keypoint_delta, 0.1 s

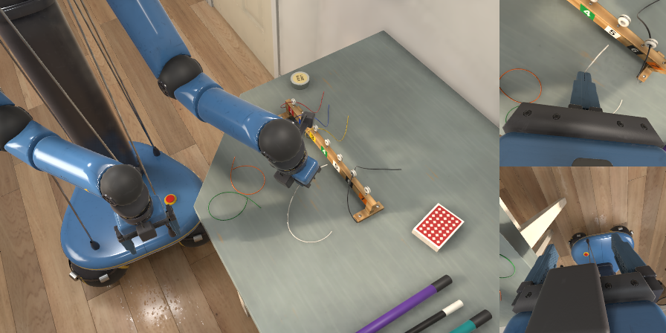R -286 871 419, 0 100 0, -92 0 -40, 94. L 50 811 521, 20 95 25, 78 0 -63, 0. Camera 1676, -7 82 57, 100 8 0

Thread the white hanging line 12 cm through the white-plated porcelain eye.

R500500500 L506500506503499501504499502
